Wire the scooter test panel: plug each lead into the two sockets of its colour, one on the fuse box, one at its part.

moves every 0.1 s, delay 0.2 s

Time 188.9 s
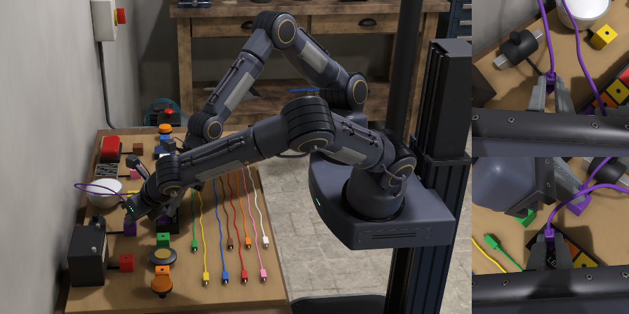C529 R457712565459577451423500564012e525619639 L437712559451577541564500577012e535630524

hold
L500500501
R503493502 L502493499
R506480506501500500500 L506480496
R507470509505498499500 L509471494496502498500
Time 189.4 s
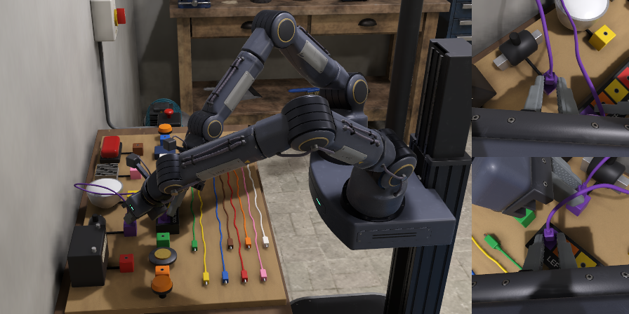C529 R457712565459577451423500564018e525619640 L437711559451577541564500577018e536630524

R505468510511496497500 L508469495489505494500
R502470513516494495500 L507470495484506492500
R503472518517493494500 L509472493484507492500
R505475525518493494503e506496498 L514476489484507491503
R507484531518493495500 L518484486484507491500
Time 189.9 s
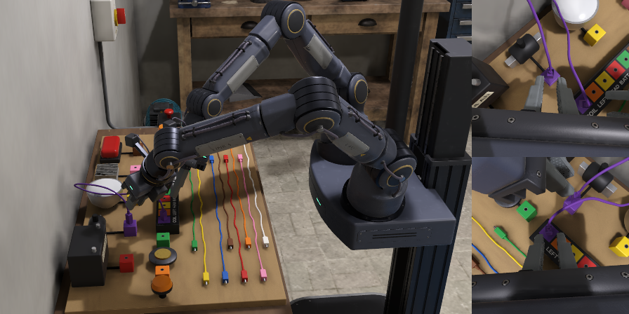C529 R459697570466586462419494558018e531613641 L441697556460586531570506572018e539620532

R507491537518493495500 L521490483483507492500
R507496543518493494500 L524496480483507492500
R508499547517493494500 L526499479483507491500
R509500550517493495500 L527499477483507491500
R510500553518494495500 L528499476484507491500
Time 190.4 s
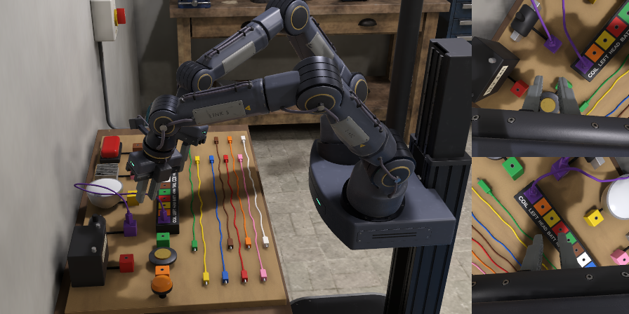C529 R462691588479597488411486544021e533611643 L451691547477597508580514559021e541614538

R510500553518494494500 L529499475484507492500
R509501553517493494500 L529501474484507492500
R509502554517493494500 L529503475484507491500
R509505552518493495500 L529506476484507491500
R509510549518493495500 L528509477483506492500
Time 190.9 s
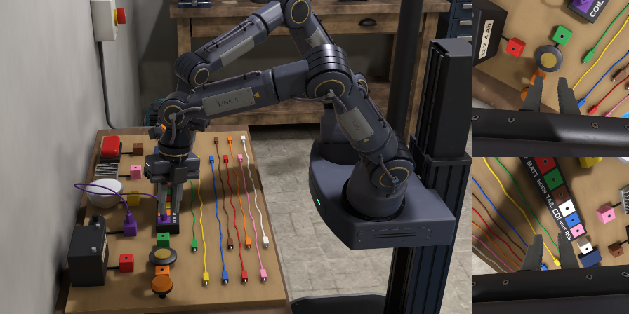C529 R467691615488598517405484527021e535607648 L466691533491598481589516543021e546610540

R509513546518493495500 L526513478483506492500
R508516544518494494500e497505491 L523516480483507491500
R506517537517494494500 L520517482484507491500
R505518531517493495500 L517518485484507492500
R505518525517493495500 L514517489484507492500
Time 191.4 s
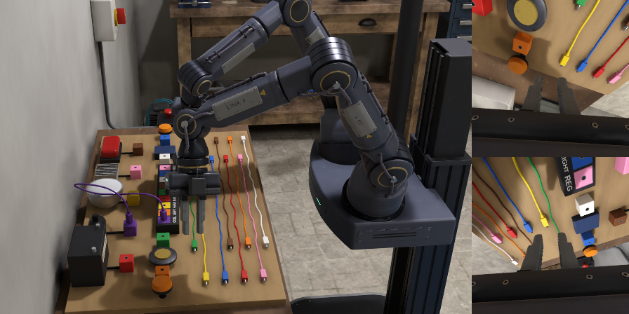C529 R471698640494588546401488510021e534609646 L479698521502588453595512527021e546608543

R504518518518493495500 L510516493484507491500
R502515510517493495500 L506514496484506492500e478513511
R502513504517493495500 L504513499484507492500
R501508501513495496500 L502508500488505494500
hold
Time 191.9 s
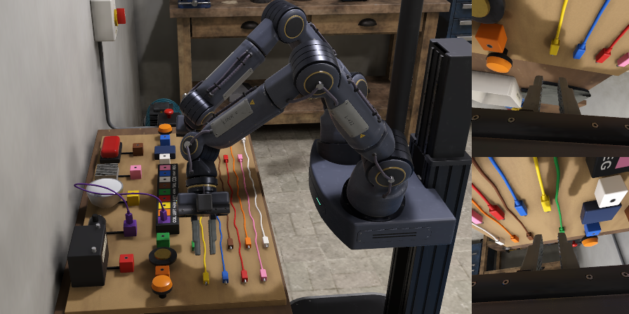C529 R472706649494572569400495496021e530615638 L484706516507573432599504514021e539612547

hold
L501498501500500500500
hold
R501507500 L500506501
R500518500 L500518501
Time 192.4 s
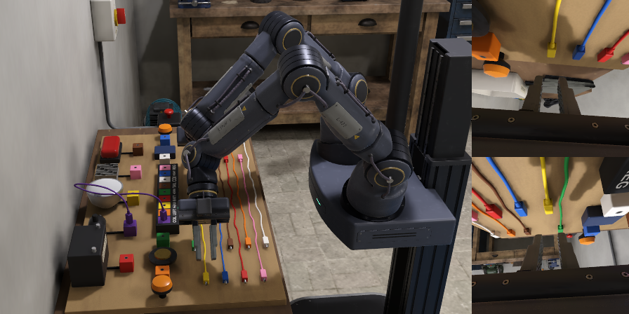C529 R472708649493564576400500492021e529620633 L484708516507564424600500509021e534615550

R500525500 L500526500
R500523500 L500523500
R501517500 L501517501
R501510500 L501509501
R501504501 L501504501
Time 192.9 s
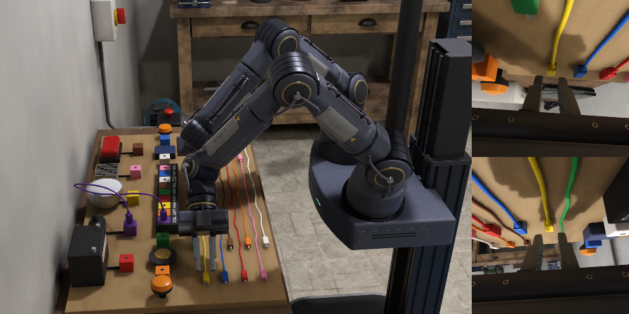C529 R472718649493564576400500492021e526625630 L484718516507564424600500509021e528620551

hold
R501500501
R501500501500500500479 L500498501500500500479
L500499501
hold
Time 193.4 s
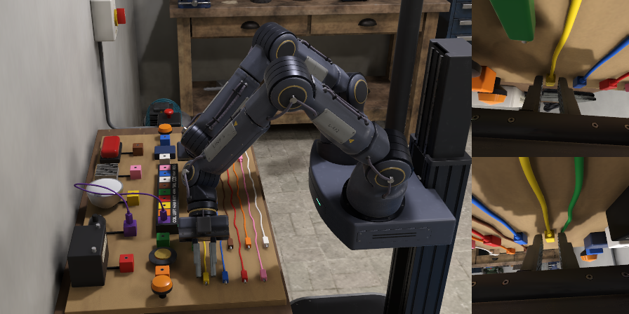C529 R472720649493564576400500492021e525626629 L484720516507565424600500509021e528621551

hold
hold
hold
hold
hold
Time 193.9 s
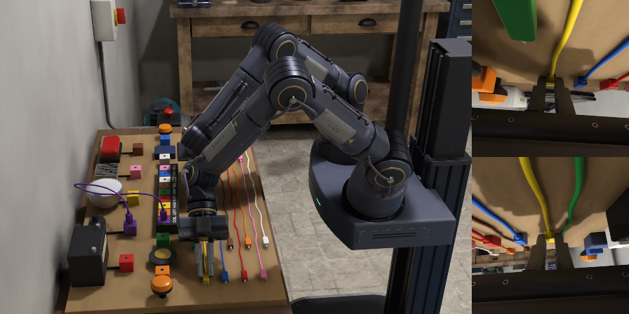C529 R472720649493564576400500492012e525626629 L484720516507565424600500509012e528621551

R501486500498500501500 L501484502501500501500
R502470499495501502500 L502469503504499503500
R503455499490504503500 L503455504509496505500
R503451498486506504500 L502451504513494506500
R502449494484507505500 L501449508515493508500
R503451491483507505500 L501450514515493508500
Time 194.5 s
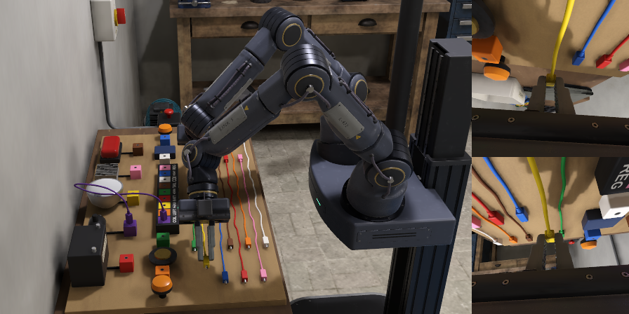C529 R472704648494574567400495497012e531614639 L484704517506573432599505514012e540611547

R504454487483507505500 L500453520516493508500
R504457483483507505500 L499457525516493508500
R501463478483507506500 L498463530516493509500
R498469475483507506500 L496469534516493509500
R493476473483507505500 L493476536516493508500
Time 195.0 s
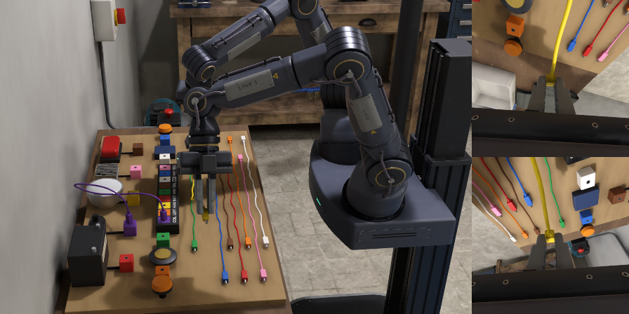C529 R474683641493589545401487511012e540604652 L484683526501589454595513527012e554603544

R488481470482507505500e499499502 L490481538516493508500
R483489469483507505500 L486488540516493508500
R479494467483506506500 L484493540516493509500
R475497466482507506500 L483496541517493509500
R474497467482507506500 L482497539516493508500
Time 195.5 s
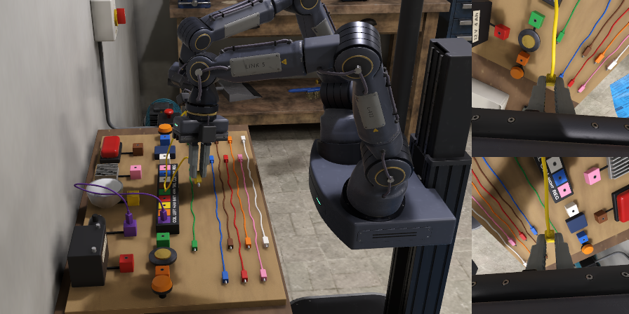C529 R466673624488598515406484529012e540602655 L477672548490598484588517545012e559601544

R472498468483507506500 L481498539516494508500
R471498470483506506500 L480498537516494509500
R470498470482506506500 L480498534517493509500
R471499473482507506500 L481499531516493509500
R472502476482507506500 L482502527516493509500
